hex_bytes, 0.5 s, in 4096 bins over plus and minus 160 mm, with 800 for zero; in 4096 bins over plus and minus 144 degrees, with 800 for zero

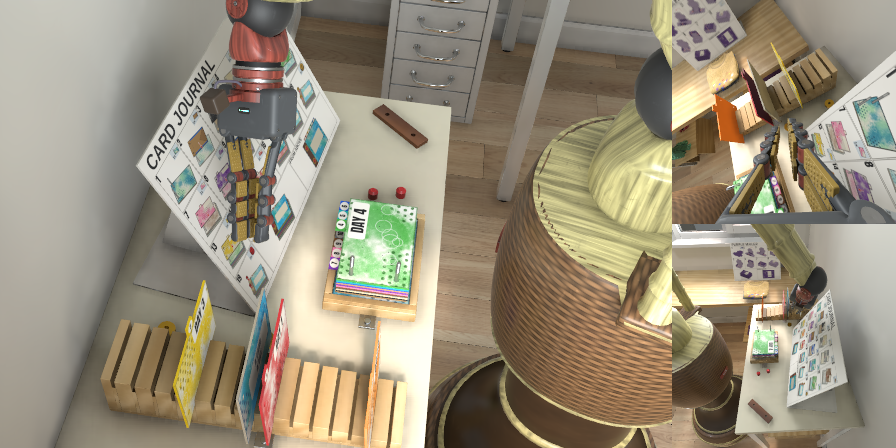R -65 901 741, -1 80 -60, -84 32 45, 13. Camera 1876, 3 77 64, 100 -5 0

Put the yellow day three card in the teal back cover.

BAF8E79497D37346D5E6C
